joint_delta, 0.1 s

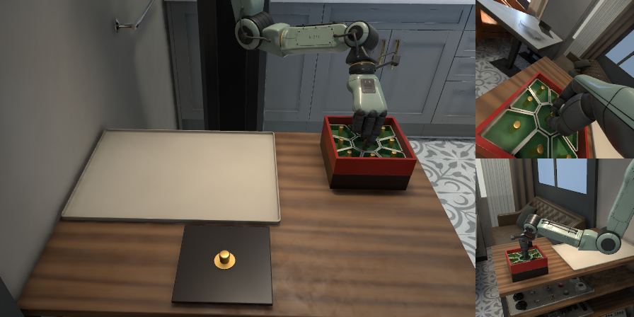R joints -61 12 95 -32 -79 50, 443 444 95, 9 2 -100, 98 15 9, 2, tips 20 41 149, 22 70 151, 8 54 76, -14 52 67. Torso joints 726. Camera 1348 238 707, -78 -12 -62, -15 99 0

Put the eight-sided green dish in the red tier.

R500500500500501500503t500497500i500502500m500500500r500500500
